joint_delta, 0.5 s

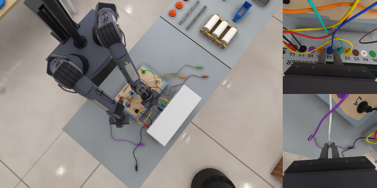R joints -27 43 -32 101 -29 32 77, 522 -241 952, 22 -26 -94, 77 63 1, 11. L joints -47 61 -31 88 -71 12 96, 636 -16 976, 71 0 -70, 1 100 0, 22. Torso joints 577. Base. Camera 617 -150 2131, -10 11 -99, 78 63 -1

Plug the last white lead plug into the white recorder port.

R393393542470502662441489 L519369517595538549426500 B500500500
